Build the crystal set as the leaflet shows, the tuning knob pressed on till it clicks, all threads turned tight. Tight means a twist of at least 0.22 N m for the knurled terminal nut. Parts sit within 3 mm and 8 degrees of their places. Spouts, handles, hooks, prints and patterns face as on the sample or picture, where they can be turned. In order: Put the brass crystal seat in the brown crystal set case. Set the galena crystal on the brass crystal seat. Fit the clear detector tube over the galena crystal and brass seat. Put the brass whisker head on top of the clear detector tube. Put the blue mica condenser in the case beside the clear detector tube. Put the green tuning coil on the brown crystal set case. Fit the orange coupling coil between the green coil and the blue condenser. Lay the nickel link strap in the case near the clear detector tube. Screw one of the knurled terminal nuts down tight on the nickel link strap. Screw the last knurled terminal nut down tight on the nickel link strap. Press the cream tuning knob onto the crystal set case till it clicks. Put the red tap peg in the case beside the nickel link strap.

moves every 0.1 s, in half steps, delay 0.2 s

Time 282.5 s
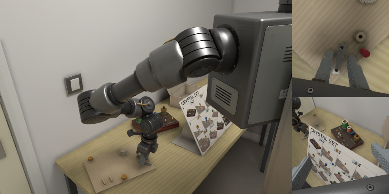C524 R602577524416554501492486599110e712564501 L496672453482598509546500589027e457581419

hold
hold
L501506498500500500482
hold
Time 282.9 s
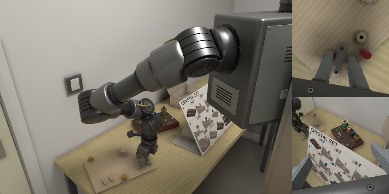C524 R602577524416554501492486599110e712564501 L496673453482598510546500589027e457581419

hold
hold
hold
L502506501500500500495
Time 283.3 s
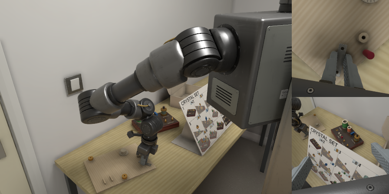C524 R602577524416554501492486599110e712564501 L496673452481598510546500589014e458581419

hold
hold
L500506500
hold
